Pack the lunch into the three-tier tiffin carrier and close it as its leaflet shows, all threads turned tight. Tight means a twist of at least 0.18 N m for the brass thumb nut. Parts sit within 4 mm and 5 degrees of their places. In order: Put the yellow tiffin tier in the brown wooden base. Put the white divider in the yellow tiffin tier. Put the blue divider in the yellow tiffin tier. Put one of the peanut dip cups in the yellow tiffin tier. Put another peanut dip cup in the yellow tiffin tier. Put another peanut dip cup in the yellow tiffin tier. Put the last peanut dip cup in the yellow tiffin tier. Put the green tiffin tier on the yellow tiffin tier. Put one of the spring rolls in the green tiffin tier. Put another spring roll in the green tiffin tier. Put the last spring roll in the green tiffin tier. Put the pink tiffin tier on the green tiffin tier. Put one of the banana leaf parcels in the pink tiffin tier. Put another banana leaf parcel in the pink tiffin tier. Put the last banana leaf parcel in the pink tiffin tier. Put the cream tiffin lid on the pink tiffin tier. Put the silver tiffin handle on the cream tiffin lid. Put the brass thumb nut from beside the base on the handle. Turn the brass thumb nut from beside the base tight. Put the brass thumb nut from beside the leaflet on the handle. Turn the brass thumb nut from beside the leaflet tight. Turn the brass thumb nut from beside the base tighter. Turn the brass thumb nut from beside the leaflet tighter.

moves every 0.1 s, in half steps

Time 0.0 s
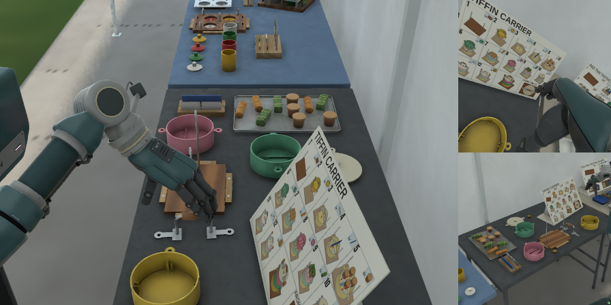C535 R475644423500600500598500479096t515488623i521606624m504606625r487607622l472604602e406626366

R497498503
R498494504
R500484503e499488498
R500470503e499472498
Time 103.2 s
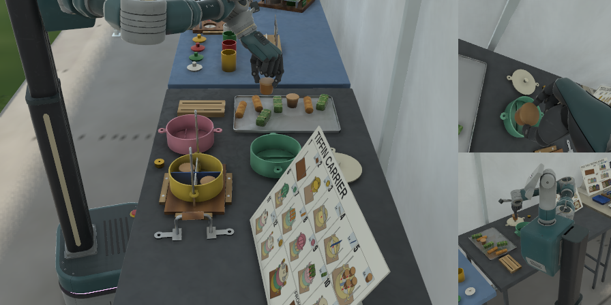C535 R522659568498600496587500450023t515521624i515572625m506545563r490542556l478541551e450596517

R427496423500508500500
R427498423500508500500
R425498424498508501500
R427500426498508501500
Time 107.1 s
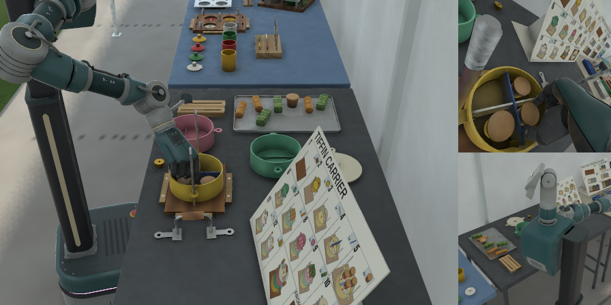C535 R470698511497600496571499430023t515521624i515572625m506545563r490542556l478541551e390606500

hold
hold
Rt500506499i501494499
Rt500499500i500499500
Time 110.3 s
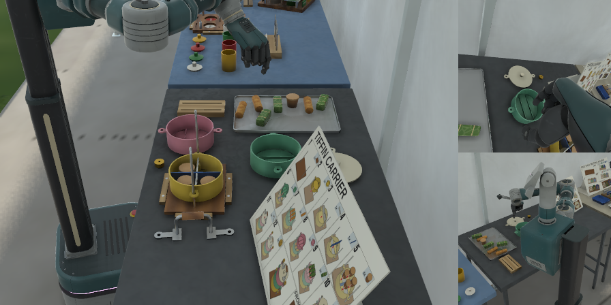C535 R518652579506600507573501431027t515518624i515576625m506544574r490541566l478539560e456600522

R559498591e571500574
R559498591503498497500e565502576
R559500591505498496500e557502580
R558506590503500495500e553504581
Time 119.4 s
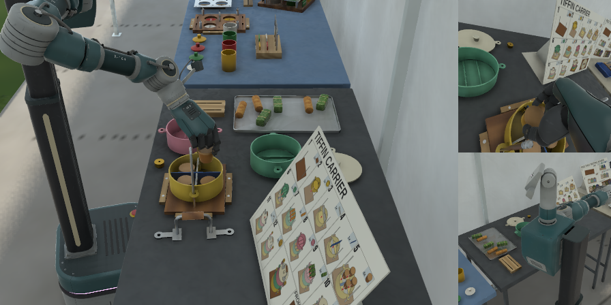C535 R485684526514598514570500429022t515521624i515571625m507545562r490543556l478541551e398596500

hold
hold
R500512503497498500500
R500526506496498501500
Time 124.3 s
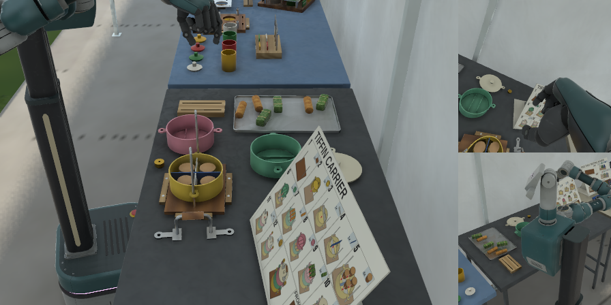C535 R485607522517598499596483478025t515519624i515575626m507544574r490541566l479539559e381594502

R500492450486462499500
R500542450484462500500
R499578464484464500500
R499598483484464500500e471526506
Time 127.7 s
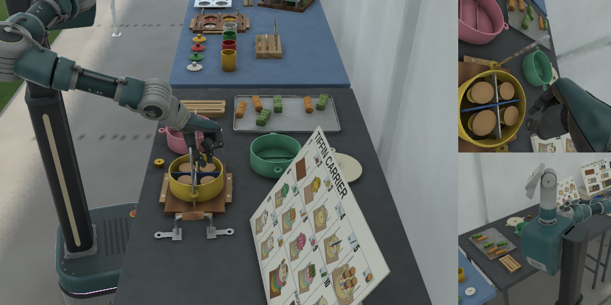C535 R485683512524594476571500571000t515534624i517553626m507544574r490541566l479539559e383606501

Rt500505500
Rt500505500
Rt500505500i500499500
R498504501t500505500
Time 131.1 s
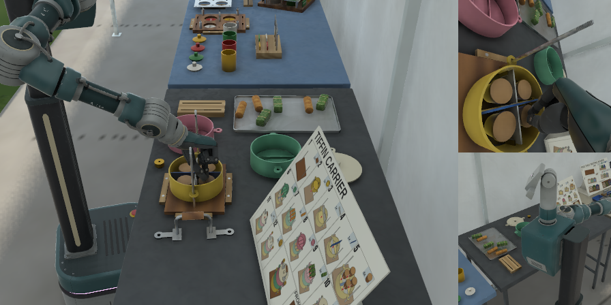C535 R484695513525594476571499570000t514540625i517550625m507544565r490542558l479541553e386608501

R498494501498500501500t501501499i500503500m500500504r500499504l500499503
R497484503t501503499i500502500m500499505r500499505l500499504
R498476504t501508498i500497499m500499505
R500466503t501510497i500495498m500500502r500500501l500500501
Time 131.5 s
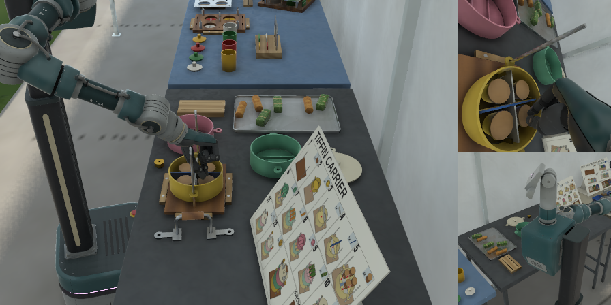C535 R484693513524594475571500570000t514539625i518549625m507543571r490541563l478540557e385607501

R500456503t501508498i500497499m500500499
R500454503t501507499i500498500m500500499
R501458504t502507499m499500500l501500500
R500472503t501505499i500499500m500500501r500500501l501499501
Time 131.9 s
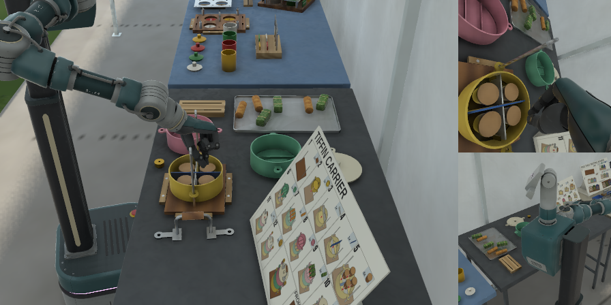C535 R484684513524594475571500571000t513540625i517551626m506543570r490541563l478540557e382605501

R500488503t502506498i501496499m500501500r499500500l501500500
Rm500500499r500500499l500500499
Rm500500498r500500498
hold
Rl500500499
Rt501505498
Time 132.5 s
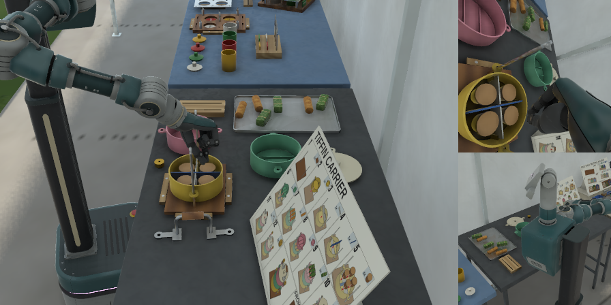C535 R484682513524594475571500571000t514541624i517551626m506543569r490541561l478540556e382604502

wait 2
Rt501505498m500500499r500500499
R505498506501504502500i501497498
R516496510504508502500
R534492516507514502500t502505499
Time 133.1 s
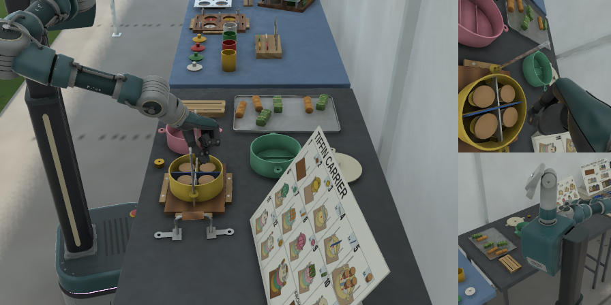C535 R485682514523594476573500569000t513540624i518550625m506543568r490541561l478540555e383604501

R549490521510522505500t501502499i500501500m500500501r500500501e549498493
R560490528512528508500i500502500m500500503r500500502l501500502
R567488530514532507500i500503501r500500503
R567488530512532508500t501504498i500502500m500500503
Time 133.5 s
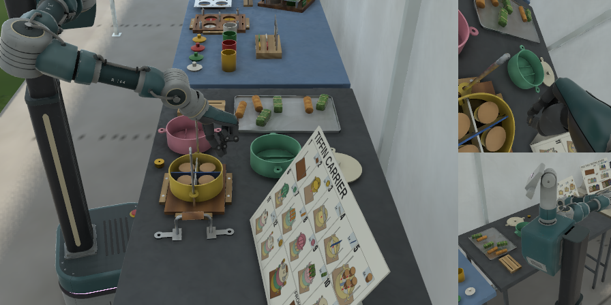C535 R497680519514597482584498554000t514538624i518550625m506543571r490541563l479540557e396603500

R567488530512532508500t501505499i500501500m500500501
R567488530511532509500t501505498i500498499m500500499r500500499l500500499
R561488529511532509500t501505499m500500498r500500498
R550490525508526506500t501504499i500501500
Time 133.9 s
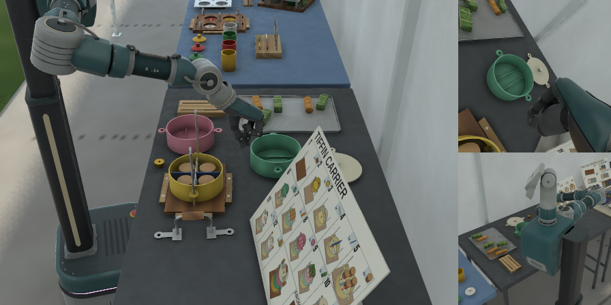C535 R511678525503599489594501533000t514539624i518549625m506543571r490541563l479540557e413602501

R536492517504518505500t501505499i500501500
R519494510503510503500t501504498
Ri500502500
Rm500500501r500500501
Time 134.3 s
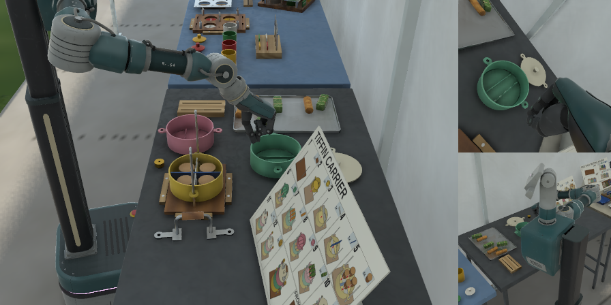C535 R516677527499600492597503525000t514538624i518549625m506543570r490541562l479540556e419602502

Rt501505499i500501500m500501500r499500500
Rt501505499m500500499r500500499l500500499
hold
Rr500501499
Rm500500499
R494498502
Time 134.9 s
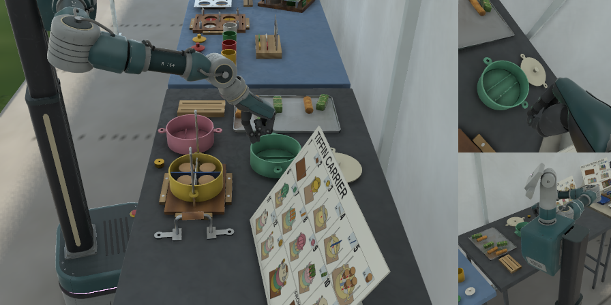C535 R516677527499600492597503525000t514538624i518549625m506543569r490541561l478540555e419602502

hold
R497498503t501504498
hold
hold
Rt500501499i501502500
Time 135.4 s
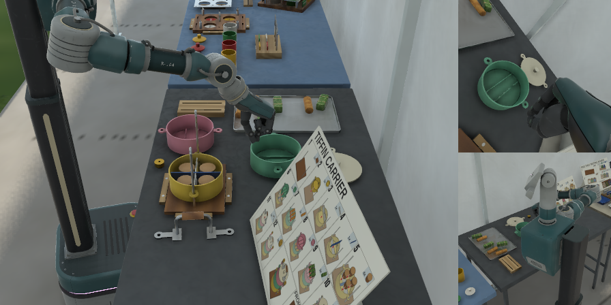C535 R516677527499600492597503525000t514538623i518549625m506544568r490541561l478540555e418602502

Rt500499500i500510502m500499504
Rt500485503i499529504m499502523r500496513l502498504
Rt498463502i501550501m498520546r499507543l502497525
Rt501453499i503550498m498555551r496542559l499518548
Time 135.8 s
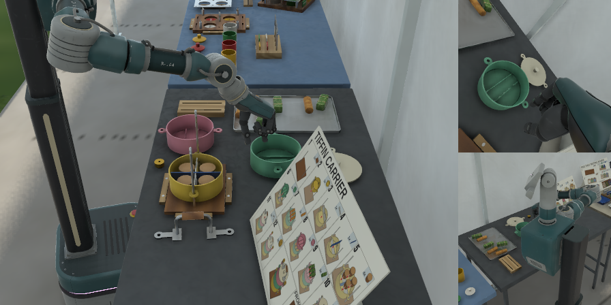C535 R516677527499600492597503525035t513516627i518581629m505550603r489538589l481535570e418602502

Rt502463497i504533496m499554535r496566547l492554546
Rt502481497m500539512r499560519l491566523
Rt501492498i501508497m500517500r501527501l494549500
Rm500511499r501511498l499518495
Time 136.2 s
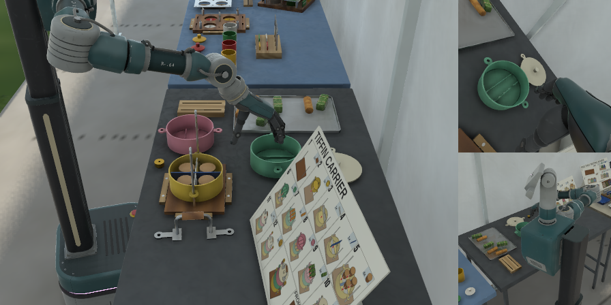C535 R516677527499600492597503525096t515487623i522604625m504601626r488602622l471600604e418602502

R500498503500502500500t500502500i500499500m500498499r500499499l501488503
R513498510501506502500t500508502i500493501m500489500r500494499l501494503
R531498515503512503500t500512501i500491500m500488500r500489500l500496502
R556500526504520507500t500515501i500494499m500488500r500488500l500498501
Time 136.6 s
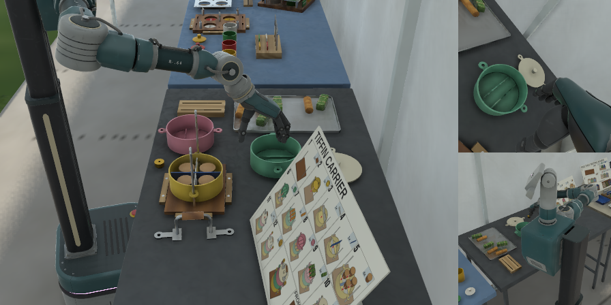C535 R521677529496600493598505518082t515496624i521594627m504593625r488596622l472594607e423602503

R573504533505526512500t500513500i500497498m500488500r500487500l500489502
R582508538505530512500t500512500i500494499m500488500r500488500l500484502e603494544
R581512536505532512500t500512500i500489500m500488500r500488500l500486501
R573518533505532512500t500512500i500488500m500488500r500488500l500489500
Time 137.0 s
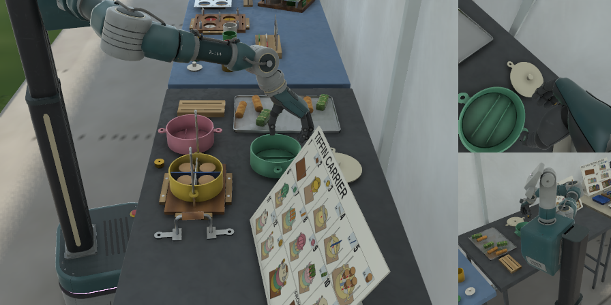C535 R538680537485599500599515497055t515512624i521585626m504578625r488580622l472577610e444601512

R561530529503532513500t500511500i500489500m500489500r500488500l500496500
R548540522502530514500t500510500i500488500m500495500r500495500l500496500
R536546517500528513500t500505500r500496500
R518544509499522508500i500498499m500497499r500497500l500497500
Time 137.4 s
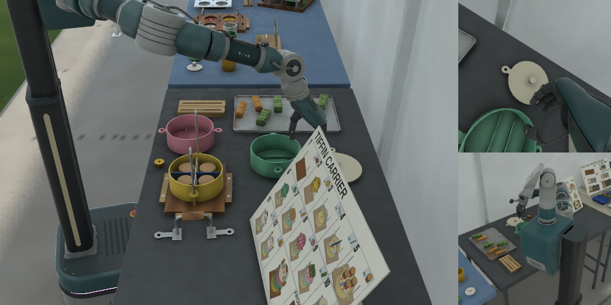C535 R548689541475597507594526476034t515522624i521572626m504571625r488572622l472572610e460605526

R503534503500514506500i500498500m500498500r500498500e525518529
R496518501m499500500r500498500e513510515
Rt501505499i500495500m499500500e506504508
R497498503t500502500i500498500
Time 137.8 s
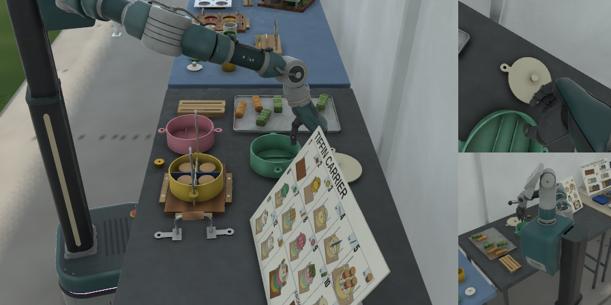C535 R548693541473596508592528472031t515524624i521570625m504569625r488569622l472571610e463607529

Rt500502500i500498500m500499500
Rt500506499i500497499m501497499
Rt500501500i500499500m501500500
R496500501
R494512502502500499500m500501501
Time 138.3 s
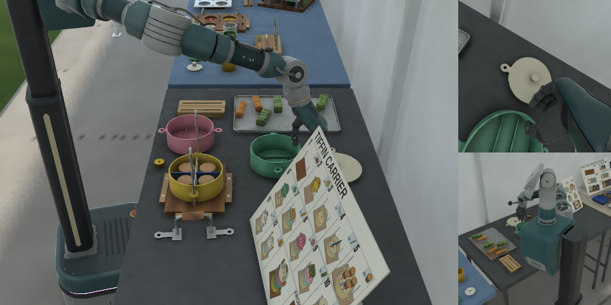C535 R548693541473596508592528473026t515527624i521568625m504568625r488569622l472571610e463607529

R491524502503500497500
R491534502503500497500
R493538501
R495536504502500499500
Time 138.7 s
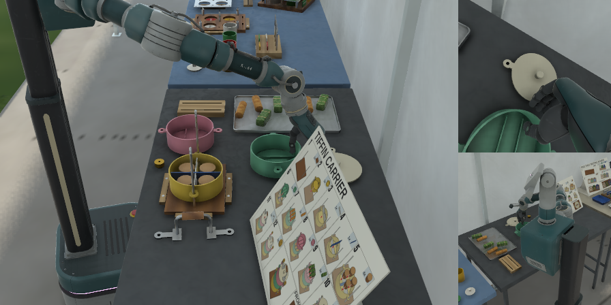C535 R547700541475596509592527473028t515526624i521568625m504568626r488569622l472571610e463610530

R495528504
R496514501
hold
R497498503
hold
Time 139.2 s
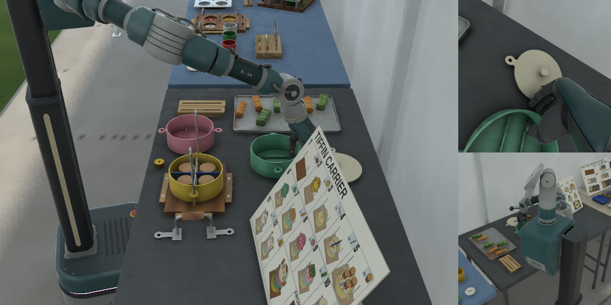C535 R548704542475596510593527473028t515526624i521568625m504568626r488569622l472571610e464613531

hold
Rt500504500i500495500m500494500r500495500l500494500
hold
Rt500504500i500495500m500494500r500495500l501494500
Rt500504500i500495500m500494500r500495500l501494500
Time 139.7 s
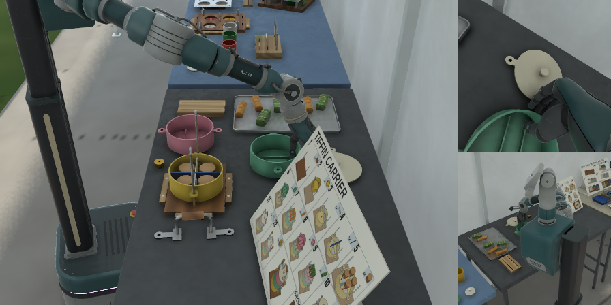C535 R548704542475596510593527473019t515529624i521564625m504563626r488564622l472565610e464613531

Ri500495500m500494500r500495500l500494500
Rt500503500i500495500m500494500r500495500l500494500
Rt500504501i500494500m500494500r500495500l500494500
Rt500504500i500494500m500494500r500495500l500494500
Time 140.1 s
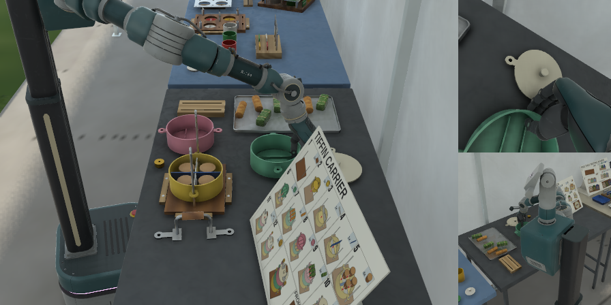C535 R548704542475596510593527473009t515533624i521558626m504556626r488559622l472558610e464613531

Rt500505500i500494500m500495500r500495500l500495500
Rt500506499i500494499m500499499r500495500
R496490501t500505500i500496500r500495500
R496476501t500501500i500499500m500498499r500495500l500498499
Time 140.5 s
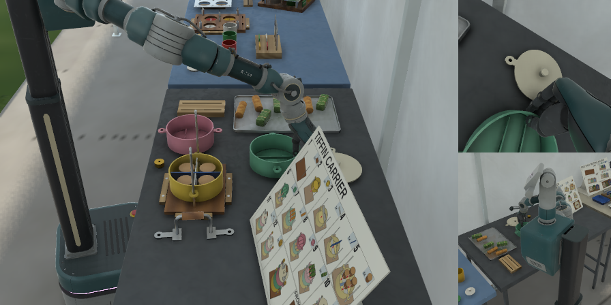C535 R547704542475596510593527473000t515537625i522553626m504553625r488552622l472553610e463612531

R493460495t500505498i499496498m500496499r500494500l500496500
R488448486t501510496i499492496m500494498e486470480
R478436474501500502500t502515494i499493497
R472420461501498502500m500497499
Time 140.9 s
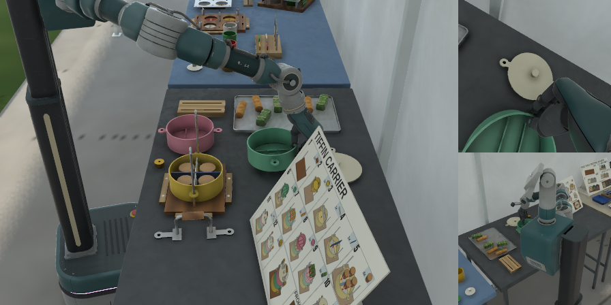C535 R546694538475596510593527473000t515537624i521550625m504550625r488547622l472550610e460606526

R464410452500498503500t502515495m500496499
R463406450501498504500
R463406450
R460408453501498504500
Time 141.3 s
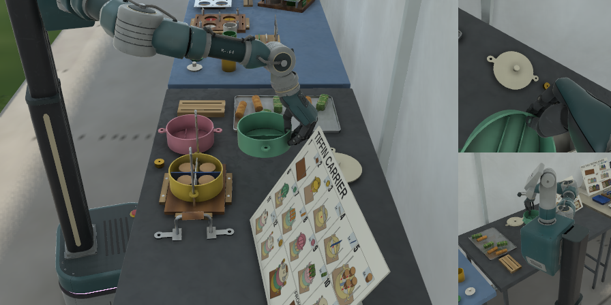C535 R538675527474596510593527475000t515537624i521550625m504550626r488547622l472549610e448600515

R450414453501496504500
R437420457
R426430463503498503500
R420444471501498504500
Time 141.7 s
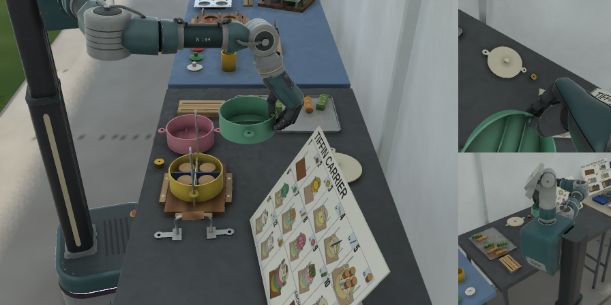C535 R526658517473596510593528477000t515537624i521550625m504550626r488547622l472549610e434599507

R415460480501498504500
R412474489501496504500
R411486494
R411494500e423524487
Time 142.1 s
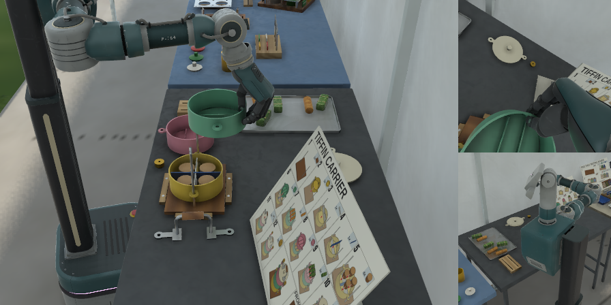C535 R507652514472595509593530479000t515537624i521550625m504550626r488547622l472549610e416602502

R420500502503498503500e434526490
R440502504
R464502504
R484500503500500503500
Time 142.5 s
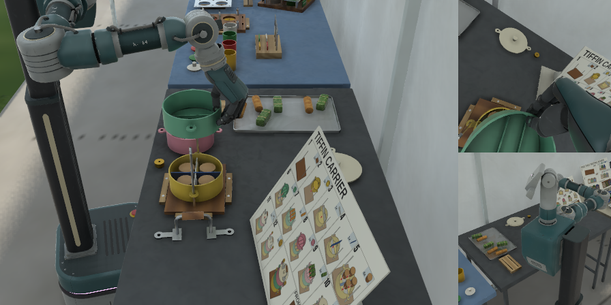C535 R494653514471595509593530480000t515537624i521550625m504550626r488547622l472549610e404606500

hold
hold
Rt501514496m501496498
hold
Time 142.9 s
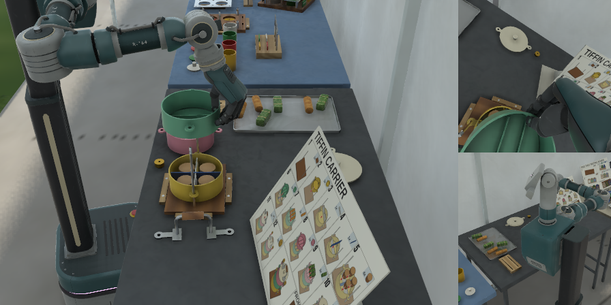C535 R494653514470595509593531480000t515537624i521550625m504550626r488547622l472549610e404606500

hold
R498510501498504501500
R499524498497508500500
R499534498497508500500
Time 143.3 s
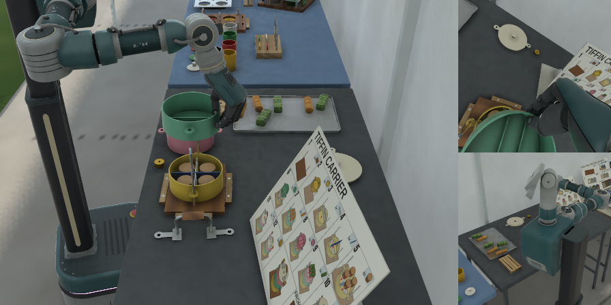C535 R494656514471595509592531477000t515537625i521550625m504550626r488547622l472549610e404606500

R499536498
R498536501
R497530503
R496518501
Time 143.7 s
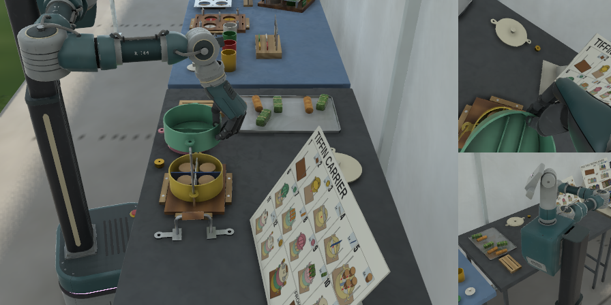C535 R494664513471595509592531475000t515537625i521550625m504550626r488547622l472549610e404605500

hold
hold
hold
hold
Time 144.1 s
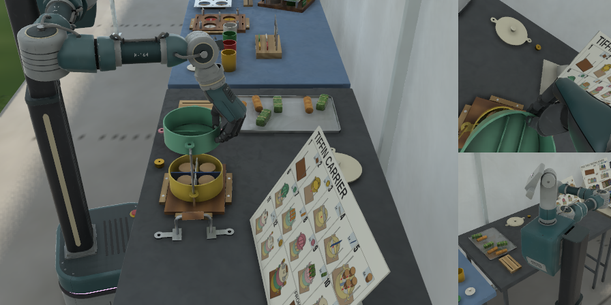C535 R494665513471595509592531475000t515537625i521550625m504550626r488547622l472549610e404605500

hold
R500496503
hold
hold
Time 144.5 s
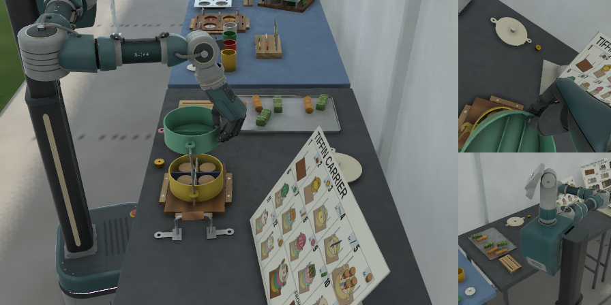C535 R494664513471595509592530475000t515537625i521550625m504550626r488547622l472549610e404605500

hold
R497500503
R497504503499502498500
R497508503
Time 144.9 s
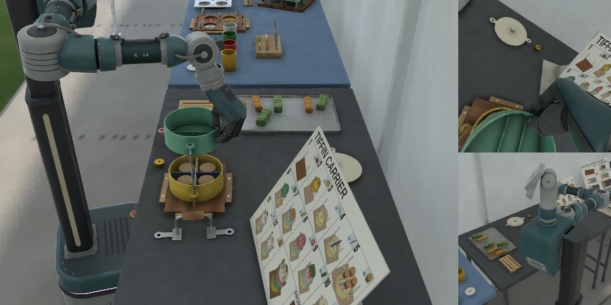C535 R494665513472596509592529474000t515537625i521550625m504550626r488547622l472549610e404605500

R497508503499500498500
R497510503
R497510503
R498506501
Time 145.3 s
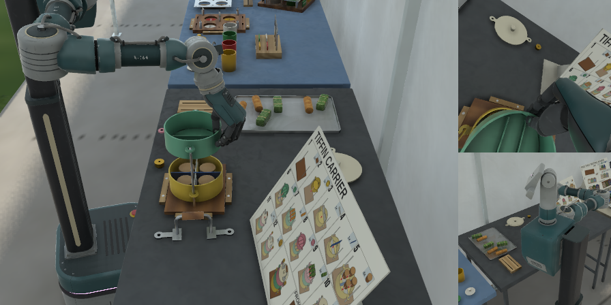C535 R494668513473596509592529474000t515537625i521550625m504550626r488547622l472549610e404605500

hold
hold
hold
R497514503e501510502
R497534503e503506500
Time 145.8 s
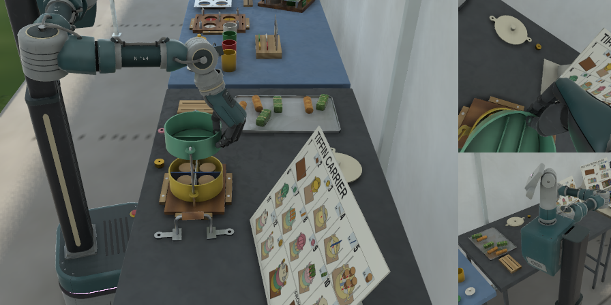C535 R494669513472596509592529474000t515537625i521550625m504550626r488547622l472549610e404606500

R497548503
R496558501
R498556501500498500500t502514495m500495497
R497550503
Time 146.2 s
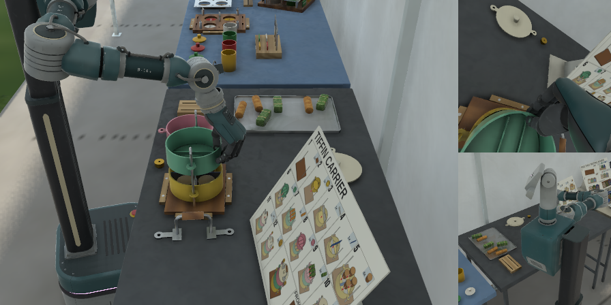C535 R494681513472596509592529475000t515537625i521550625m504550626r488547622l472549610e406605500

R497534503
R496522501
R497514503
R497510503
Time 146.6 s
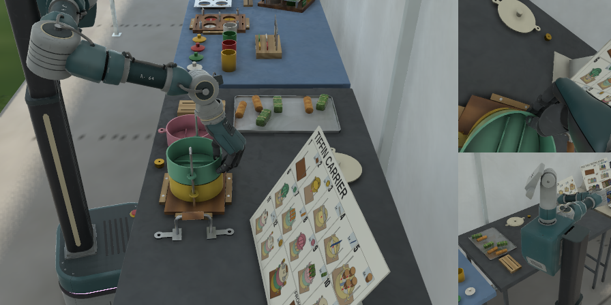C535 R494688514472596509592529475000t515538624i521550625m504550625r488547622l472549610e408604500

R498504501
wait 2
R497502503500500500500t501507498i500498499m500498499
Rt500499500i500501500m500499500
Rm500501500r500501500l500501500
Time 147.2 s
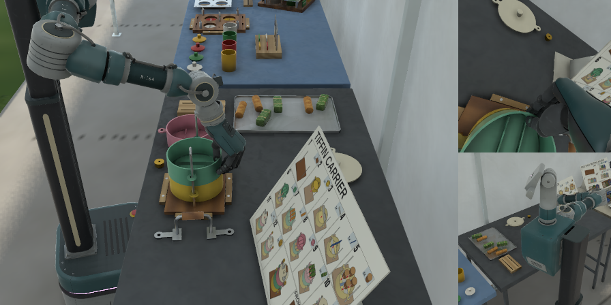C535 R494688514473596509593528475000t515536625i521550625m504550625r488547622l472549610e409604500

Rt500499500i500502501m500502500r500502500l500502500
Rt500499500i500504501m500503500r500503500l500503500
R496500501t500498500i500505501m500504500r500504500l500504500
Rt500492499i500514500m500511500r500513500l500510500
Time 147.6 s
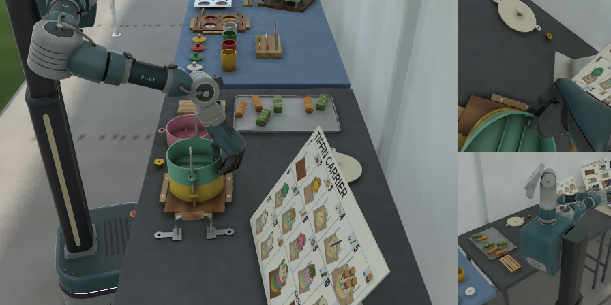C535 R494689514473596509592529475002t515534625i521551626m504552625r488549622l472552610e409604500

Ri500514498m500511500l500512500
Rt500496500i500515499m500509500r500508499l500509500
Rt500501500i500506499r500506500l500507500
Ri500501500r500504500
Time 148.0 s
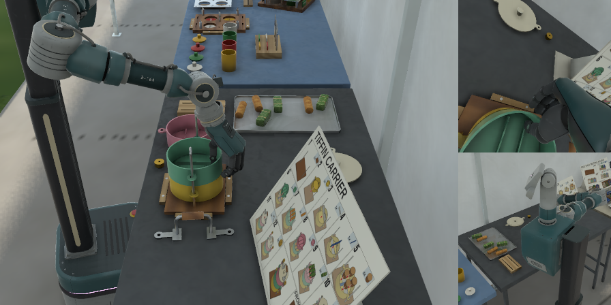C535 R494689513472596509592529475022t515528624i521566625m504563625r488561621l472564610e409604500

Ri500498500
R497488503
R497472503
R500454503i500499500
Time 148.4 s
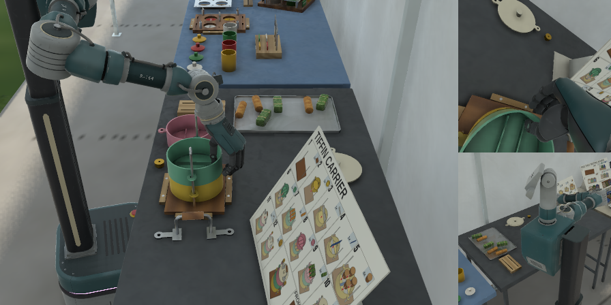C535 R494686513473596509592529475019t515530624i521565625m504564625r488564622l472566610e408604500

R500444503
R499442514503494500500e487512500
R503450534504486499500e494508500
R508464556507476496500e506500500
